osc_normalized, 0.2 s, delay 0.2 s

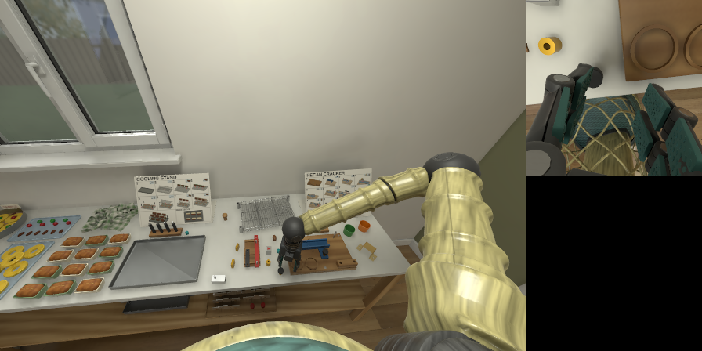R 472 -247 107, 0 0 -100, -58 -81 0, 52. Base. Camera 133 -27 868, 77 -24 -60, -30 -95 0

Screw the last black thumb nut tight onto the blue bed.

[-0.011, 0.054, -0.079, -0.007, 0.001, 0.154, 0.07, 0.000, 0.000, 0.000]
